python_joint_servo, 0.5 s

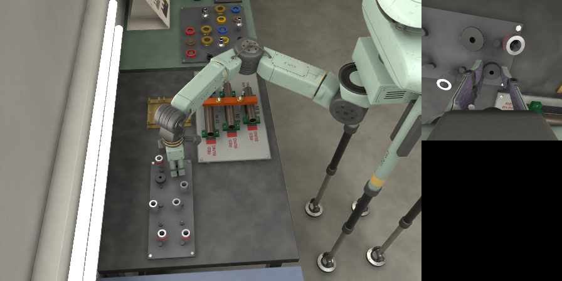R joints 35 98 -89 86 -82 91 -136, 790 86 28, 0 0 -100, 13 -99 0, 35. Torso joints 619. Base. Camera 717 838 1165, -3 -60 -80, -100 6 -1
arm.servo_j([0.606, 1.719, -1.555, 1.503, -1.425, 1.597, -2.374])
arm.gripper.move(0.035)
torso.move(0.619)
base.move(0.000, 0.000, 0.000)

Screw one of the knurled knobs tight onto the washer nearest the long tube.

arm.servo_j([0.669, 1.751, -1.518, 1.556, -1.393, 1.625, -2.373])
arm.gripper.move(0.000)
